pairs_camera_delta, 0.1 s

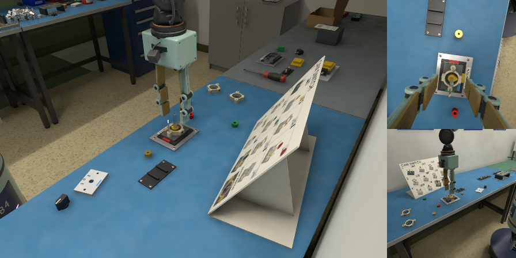R -58 -53 848, 2 80 60, -80 -35 49, 64. Base. Camera 553, -1 -81 -59

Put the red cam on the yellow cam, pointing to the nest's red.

position x=+1 y=-37 z=-22 rotation rx=-0.1 ry=-0.2 rz=+0.3 | base forward=+0 left=+0 turn_left=+0.0
